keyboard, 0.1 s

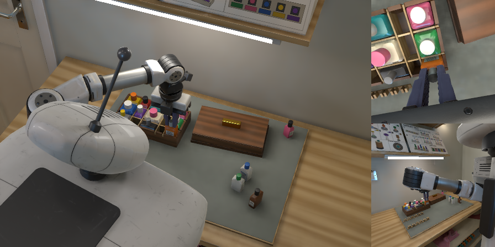R -31 1200 1072, 0 100 0, 93 0 -38, 14. Base. Camera 1303, 1 75 66, 100 -1 0

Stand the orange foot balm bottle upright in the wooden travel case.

> f6 x14
